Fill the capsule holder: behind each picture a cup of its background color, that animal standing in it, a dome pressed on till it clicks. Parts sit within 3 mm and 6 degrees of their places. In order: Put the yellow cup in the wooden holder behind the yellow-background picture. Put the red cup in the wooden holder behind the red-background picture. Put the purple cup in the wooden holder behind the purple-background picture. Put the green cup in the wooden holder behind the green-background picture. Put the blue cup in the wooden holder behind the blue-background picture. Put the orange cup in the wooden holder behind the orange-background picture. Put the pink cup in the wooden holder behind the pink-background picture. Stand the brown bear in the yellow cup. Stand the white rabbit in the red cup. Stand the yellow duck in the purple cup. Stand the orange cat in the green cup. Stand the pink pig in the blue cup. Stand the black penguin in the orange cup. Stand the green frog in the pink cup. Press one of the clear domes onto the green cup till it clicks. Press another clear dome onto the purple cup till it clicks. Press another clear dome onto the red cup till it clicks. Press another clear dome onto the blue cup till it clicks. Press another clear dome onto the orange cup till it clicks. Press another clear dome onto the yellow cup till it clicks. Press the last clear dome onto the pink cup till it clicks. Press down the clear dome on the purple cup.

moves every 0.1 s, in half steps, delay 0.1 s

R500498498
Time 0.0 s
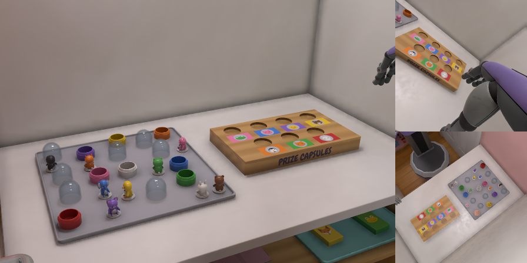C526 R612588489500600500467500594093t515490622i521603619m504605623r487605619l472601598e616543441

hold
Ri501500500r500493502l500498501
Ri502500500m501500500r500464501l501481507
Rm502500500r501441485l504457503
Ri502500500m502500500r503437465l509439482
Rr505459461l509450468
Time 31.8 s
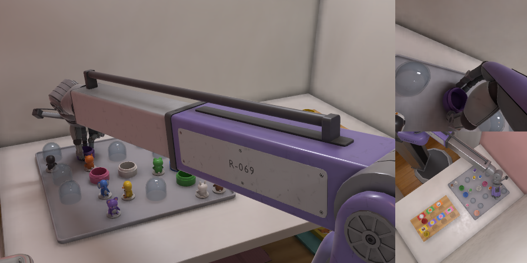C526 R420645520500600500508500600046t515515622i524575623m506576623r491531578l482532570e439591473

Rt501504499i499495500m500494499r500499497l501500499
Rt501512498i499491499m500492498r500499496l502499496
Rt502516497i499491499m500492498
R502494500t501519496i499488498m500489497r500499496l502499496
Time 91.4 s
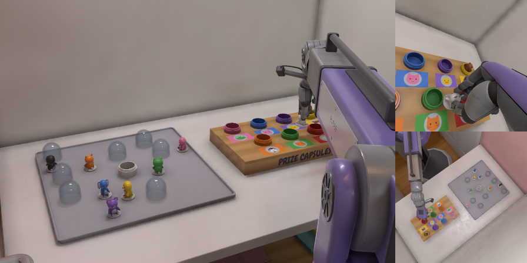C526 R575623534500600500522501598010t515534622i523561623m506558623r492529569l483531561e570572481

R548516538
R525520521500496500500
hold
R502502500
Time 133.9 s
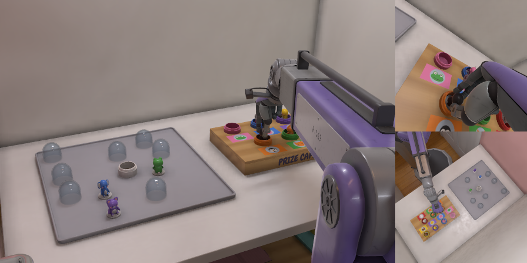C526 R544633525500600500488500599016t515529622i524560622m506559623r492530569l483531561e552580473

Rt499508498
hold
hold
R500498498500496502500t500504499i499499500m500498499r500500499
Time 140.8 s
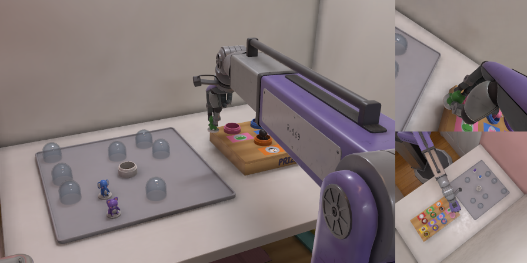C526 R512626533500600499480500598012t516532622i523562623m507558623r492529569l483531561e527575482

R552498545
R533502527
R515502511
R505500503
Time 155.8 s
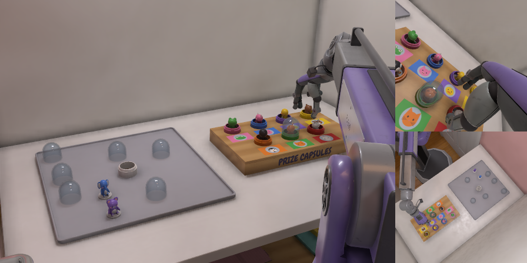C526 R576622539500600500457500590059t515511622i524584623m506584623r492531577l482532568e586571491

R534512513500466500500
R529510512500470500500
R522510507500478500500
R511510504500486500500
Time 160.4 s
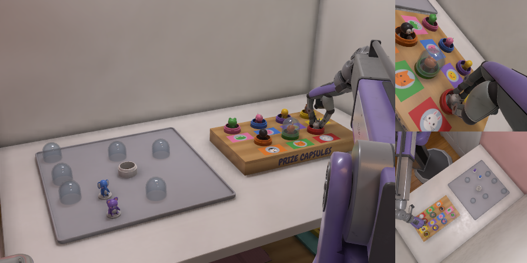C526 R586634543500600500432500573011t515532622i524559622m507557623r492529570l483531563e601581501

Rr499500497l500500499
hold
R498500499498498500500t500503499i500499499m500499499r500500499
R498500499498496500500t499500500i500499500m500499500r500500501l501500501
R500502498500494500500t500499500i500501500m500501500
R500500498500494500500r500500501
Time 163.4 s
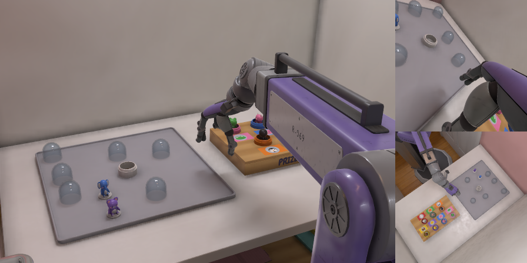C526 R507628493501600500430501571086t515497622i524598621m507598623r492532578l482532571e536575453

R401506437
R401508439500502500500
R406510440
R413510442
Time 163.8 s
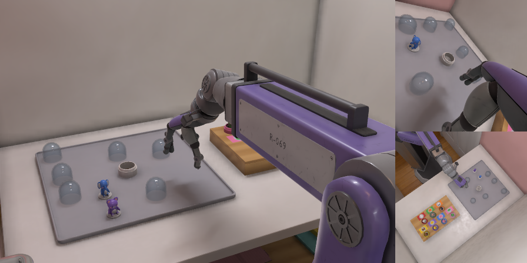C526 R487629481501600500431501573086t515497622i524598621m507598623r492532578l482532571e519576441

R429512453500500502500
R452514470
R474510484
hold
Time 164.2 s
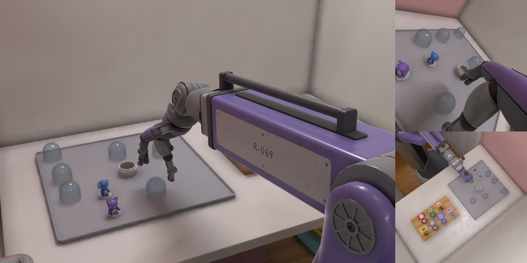C526 R473632472501600500431500573086t515497622i524598621m507598623r492532578l482532571e508579433

R500500498
hold
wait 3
R504500499
hold
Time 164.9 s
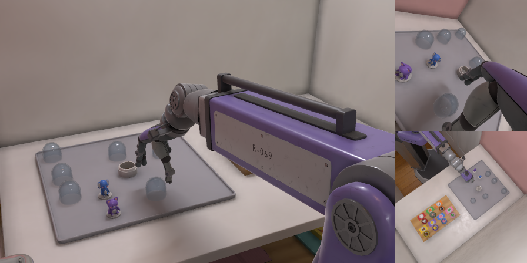C526 R473632472500600500431500573086t515497622i524598621m507598623r492532578l482532571e507579433

hold
hold
R500520500t500503500i500497501m500497500
R500540502t500507500i500493502m500493500
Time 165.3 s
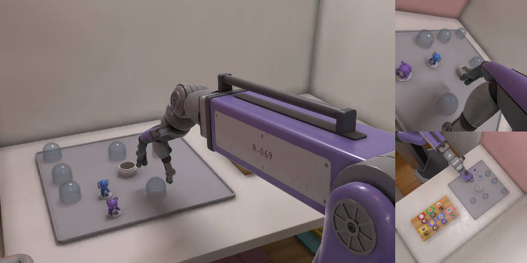C526 R473633472500600500431500573086t515497622i524598621m507598623r492532578l482532571e507579433

R499550502t500510500i500490502m500490500
R500546500t500511500i500489501m500489500
R500534498t500510500i500489501m500489500
R500520500t500508500i500489500m500489500
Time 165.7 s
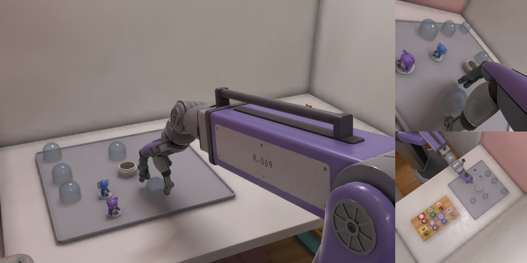C526 R473643472500600500431500573064t515507622i524586623m507587623r492532578l482532571e507587433

R500508500t500507500i500489500m500489500
Rt500506500m500495500
Rt500506500i500497500m500495500
Rt500497500i500498500m500498500
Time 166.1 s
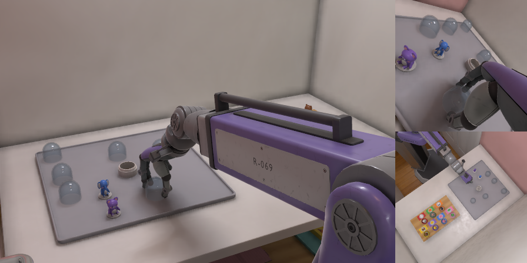C526 R473645472500600500431500573047t515514622i524575623m507576623r492532578l482532571e507589433

Rt501501500i499496500m499496499r500499498l501500499
Rt501506498i499493499m499494498r500499496l501499496
Rt501511498l502499496
R502496501m500496499r500499496l502499496
R508486506500502500500t500512498i499492499m500492499r500499496l502500496
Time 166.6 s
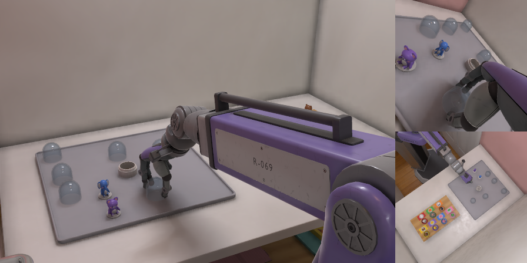C526 R473644472500600500431500573044t515515622i524573623m506574623r492531575l482532567e507589433

R518472514500504500500i499491499r500499496l501499496
R539464536500510500500r500499496l501499496
R558462556500514500500r500499496l501499496
R574468571500518500500i500493499r500499496
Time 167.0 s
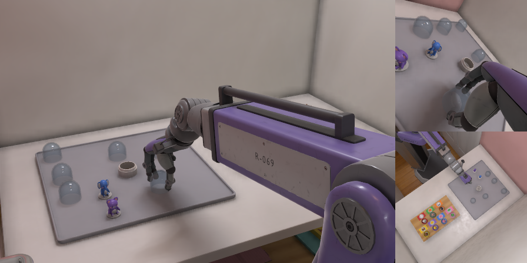C526 R477640476500600500434500575043t515515622i523572623m506573623r492530571l483531562e509585435

R580472578500520500500r500499496l500500497
R582474579500520500500t500512498r500499496
R582474579502520500500
R585476581502520500500i499495500r500500497l500501499
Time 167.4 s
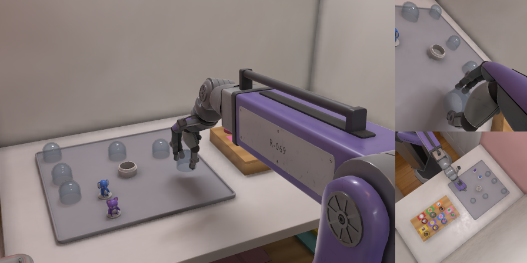C526 R492634491500600499444500583041t515515622i524571623m506573623r492528567l483530559e519581447

R585476581501520498500
R585476581501520498500
R584476579502520500500r499501498
R582478577500520500500t500510498i499497499r499501498l501500500
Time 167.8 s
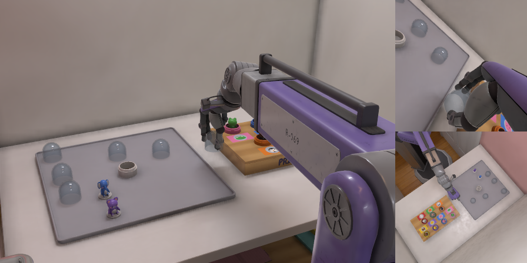C526 R510629507500600500456500590041t515516622i524570623m506573623r492528565l483531557e530577460

R582476579500520498500t499509498
R583476581501520498500t499508499i500498499m500494498r500500498
R582476579502520500500t499510498i500497499m500493498
R582476579502520500500t500511498i500496500m500492498
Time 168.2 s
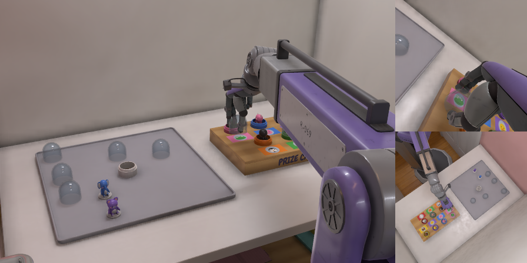C526 R526625524500600499469501595041t514516622i524570623m506573623r492529564l483531557e541573474

R582476579502522500500
R582476579501520498500
R582476577501520498500i499496499
R582476579502520500500t500509498
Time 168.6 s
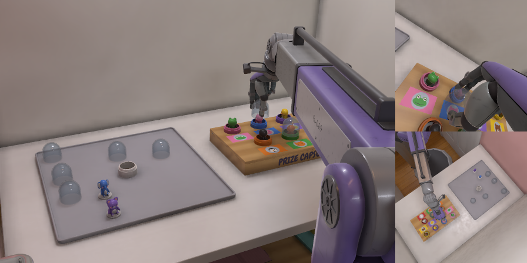C526 R543620540500600499483501598041t514516622i524570623m506573623r492529564l483531556e552569488

R582482577502520500500t500508499i499497499m500493498
R577498572501518498500t501510499m500492498
R566514563501516498500t501511498
R542526539502510500500t501512498
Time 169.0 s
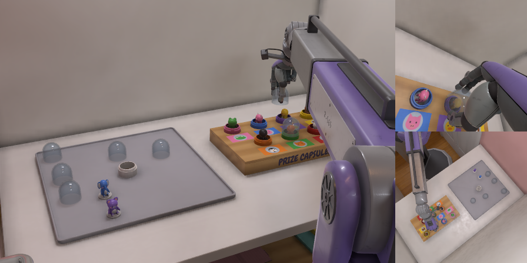C526 R560617556500600499496501600041t514515622i524570623m506573623r492529564l483531556e564567503

R519530518502506500500
R505518503
hold
hold
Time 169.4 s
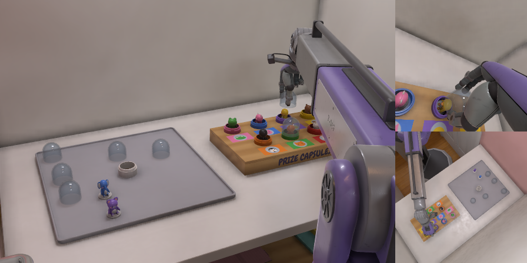C526 R566623562500600500501500600041t514516622i524570623m506573623r492529564l483531556e567571509

hold
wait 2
R498498499
R495498497
hold
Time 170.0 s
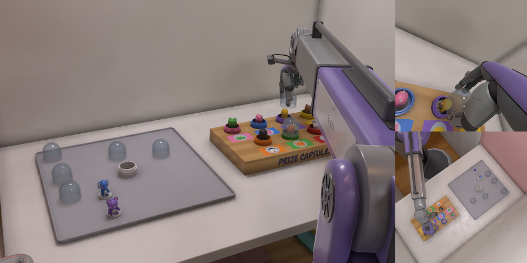C526 R566623562500600500501500600041t514516622i524570623m506573623r492529564l483531556e567572509

hold
hold
R498512500
R494528501
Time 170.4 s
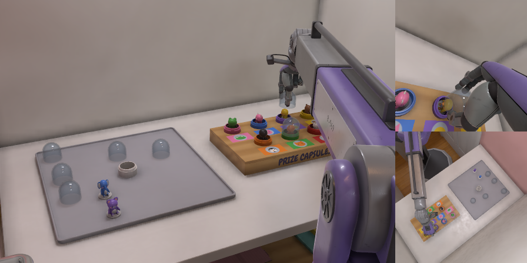C526 R565623562500600500501500600041t514516622i524570623m506573623r492529564l483531556e567572508

R494536501
R496532501
R498524499
R498518499
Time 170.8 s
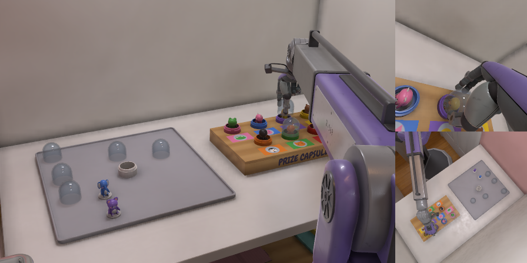C526 R565630562500600500501500600041t514516622i524570623m506573623r492529564l483531556e566577509

R500510498
R500508498
hold
Rt500511498i499496500m501491497
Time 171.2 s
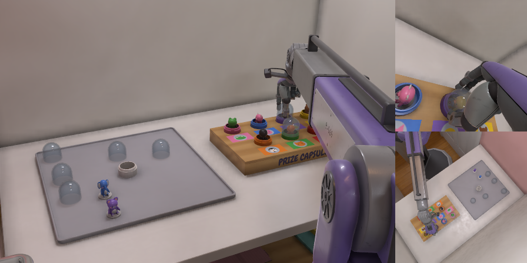C526 R564633562500600500501500600042t515515622i524570623m506574623r492529564l483531556e566580509

hold
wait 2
R500500500t500522495i499491498m499486496r499501500l500500502
R500502500t502534489i498484496m499480493
R500506498t503538486i498482495m499477491
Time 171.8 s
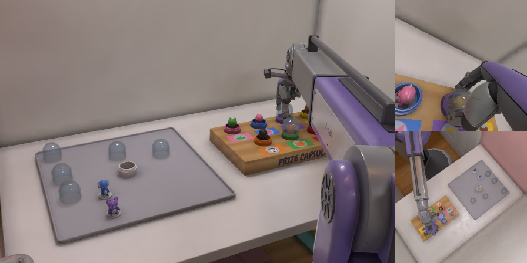C526 R564633562500600500501500600042t515515622i524570623m507574623r492529564l483531556e566580509

R501510498t503541485i498481495m499476491r500500498l501500501
R502514500l501500500
R500520500t503539486
R500524500
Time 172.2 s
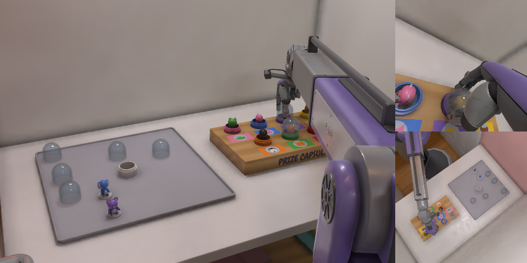C526 R564633562500600501501499600040t515516622i525569623m507573623r492529565l483531557e566581509

R500526500498500500500t504539485i497479494
R502526500
hold
R502516500
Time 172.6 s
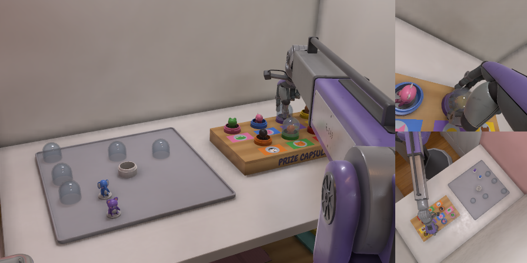C526 R564633562500600501502499600040t515516622i525569623m507573623r492529564l483531557e566582509

R500504500
R500496500t504538486i496480495m498477492
R500490500
R500488500t503536487i496481495m499478492
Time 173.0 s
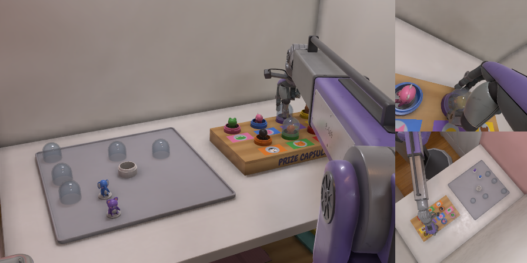C526 R564633562500600500501500600040t515516622i525569623m506573623r492529564l483531557e566581509

Rt503534489i497482496m500479493
Rt502532490i498483496m500481493
Rt502530491i498484496m499482494
Rt501528492i498485496
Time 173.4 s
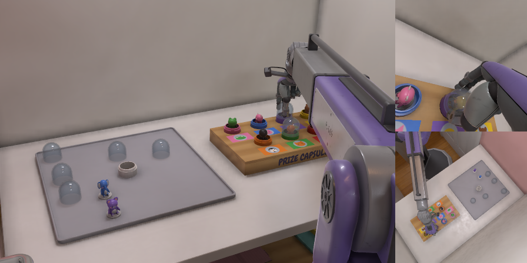C526 R565632562500600500501500600041t515516622i525569623m507573624r492529564l483531557e566580509

R500502498t501515498i498493499m499491498r500500499
R500508498500504500500t500501500i499500500m501500500r500501500
R500510498500506500500t501500500i500501500m500501500r499500500
R500504498500506500500i500501500r499500500
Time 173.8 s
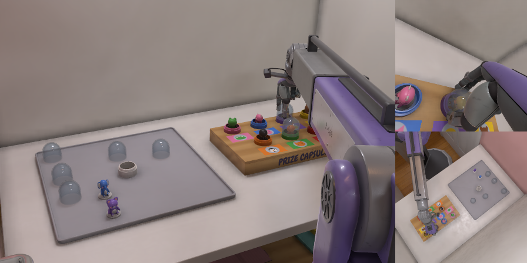C526 R564633562500600500503500600043t515513623i524570623m507574624r492529565l483531557e566580509

R500502498500506500500t500500499i500501500m500501500r500500499
R500500498500506500500i500501500m500501500r500500499
R500498498500506500500t500496500i500505500m500505500r501500500l500500501
R500494498i499512499m500508499r500500505l500500502
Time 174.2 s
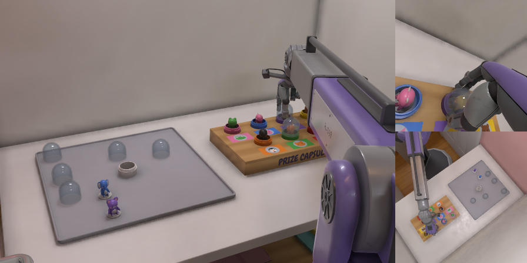C526 R565633562500600500507500600046t515513622i525572623m507576624r492529565l483531557e565581509

R493480497t500494500i499513500m500509499r500499506l500500509
R484462493t500494500i499512500m500509500r499501510l500500506
R459454485t500493500i500509500m499510500r499502508l500501509
R430462473t500492500i500509499m499510500
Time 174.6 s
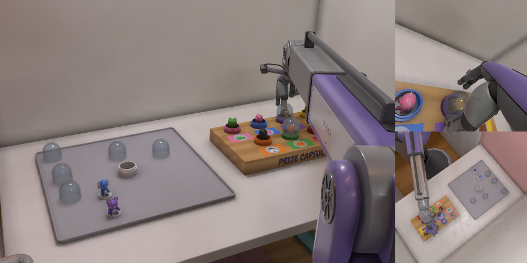C526 R563629562500600500508500600065t515506622i524586623m507586623r492529573l482531564e564578509

R405478465500498500500t500491500i500510498m500511500r500502503l500502506
R394490461t500494500m500507500l500501502
R392498460500498500500t500497500r500500501l500501502
R394502461500498500500l500500502
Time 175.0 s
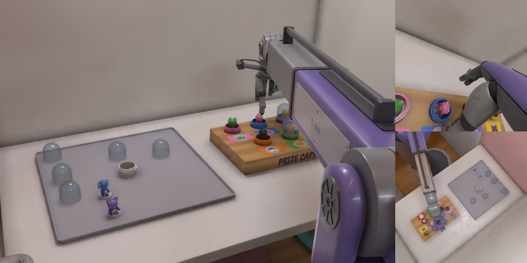C526 R544625555500600500507500600085t515497622i524597621m506598623r492532578l482532569e549573503

R394504461500498500500
R394506461500498500500
R394504461
R394504461500498500500
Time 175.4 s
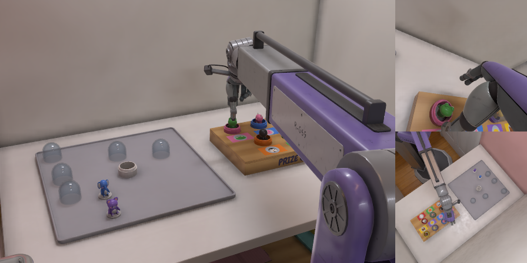C526 R522626547500600500506500600086t515497622i524597621m506598623r491531579l482532570e531574495

R394504461
R394504461498498500500
R396504461499498502500
R396504461500496502500
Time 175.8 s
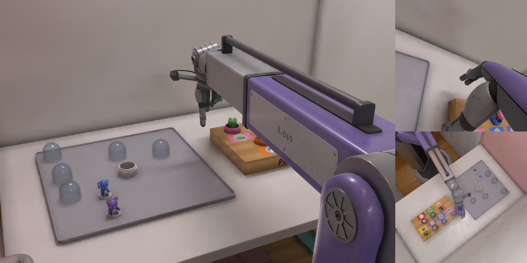C526 R500627539501600500505500600086t515497622i524597621m506598623r491531579l482532570e512575488

R396504461
R394504461
R394504461498498500500
R395504463
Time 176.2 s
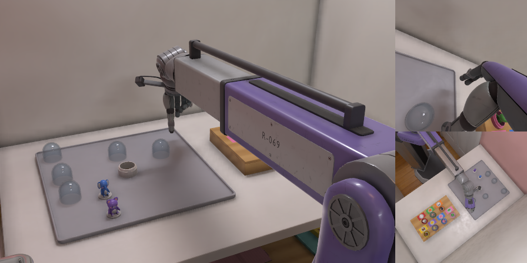C526 R479628532500600500504500600086t515497622i524597621m506598623r491531579l482532570e494576482

R395504463500498500500
R396506461
R401506462500498502500
R405506465
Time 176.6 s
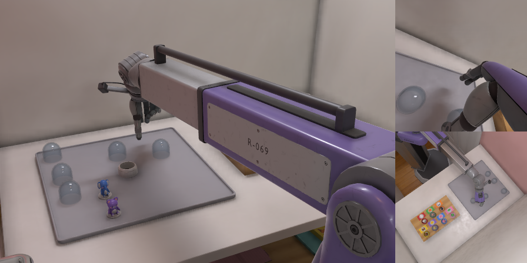C526 R457630524501600500503500600086t515497622i524597621m506598623r491531579l482532570e476577476

R426508472
R452510480500498500500
R475508489
R491502496
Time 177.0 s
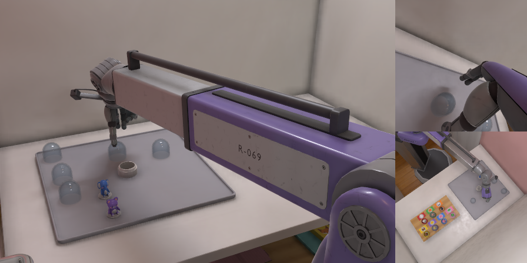C526 R443632519500600500502500600086t515497622i524597621m506598623r491531579l482532570e462579471

hold
R502498500
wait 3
R504498499
hold
R504498499
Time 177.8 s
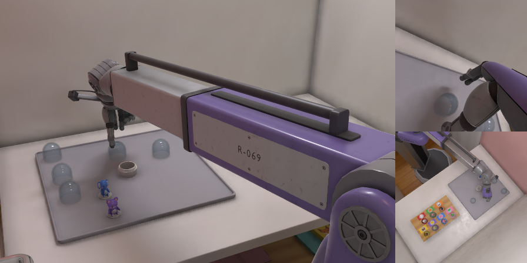C526 R443632519500600500501500600086t515497622i524597621m506598623r491531579l482532570e461580471

hold
hold
hold
R500518500t500503500i500497501m500498500
R498540500t500506500i500494502m500494500
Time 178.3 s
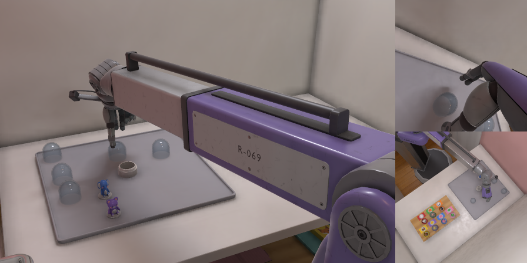C526 R443633519500600500501500600086t515497622i524597621m506598623r491531579l482532570e462580471

R498550500t500509500i500490502m500491500
R500548500t500511500i500489502m500489500
R502534500t500510500i500489501m500489500
R502520500t500509500i500489500m500489500
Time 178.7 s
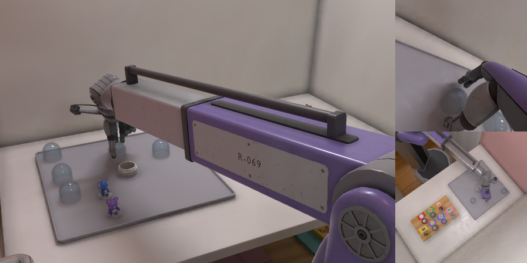C526 R443643519500600500501500600066t515507622i524586623m506588623r491531579l482532570e461588472

R502506500t500507500m500489500
Rt500506500i500494500m500494500
R501498498t500506500i500498500m500494500
Rt500501500i500496500m500498500
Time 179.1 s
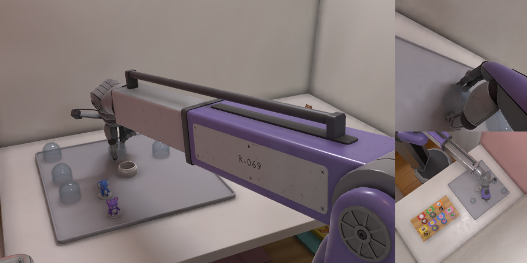C526 R443644519500600500501500600047t515515622i524577623m506577623r491531579l482532570e461590472

Rt500499499m500496499r500500498
Rt500504499i499494499m500494498r500499496l501500497
Rt500510498i499494499m500493498l501499496
R502494500i500496500m500495499r500499496l502499496
R502480500t501513498i500494500m500493499r500499496l502499496
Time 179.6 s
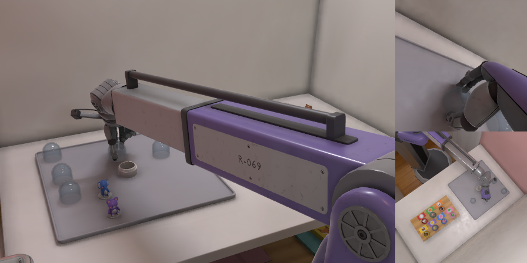C526 R443644519500600500501500600045t515514622i523574623m506574623r492531576l482532568e461590471

R504462501i500492499m500492499r500499496l501499496
R519438502t501513498i499491499m500491498r500499496l501499496
R542424504r500499496l501499496
R572428510500502500500t501513498i499493499r500499496l501500497
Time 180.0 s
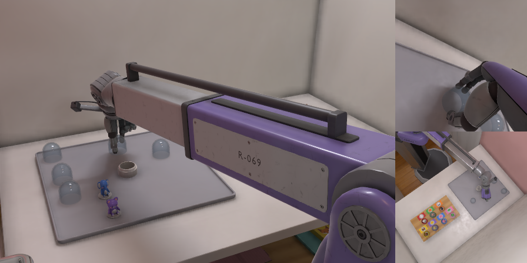C526 R444638520500600500501500600043t515515622i524573623m506573623r492530572l484530563e462585472

R596446516500504500500
R609466518r500499496l500501498
R615480518500504500500
R617486518r500500496l500501498
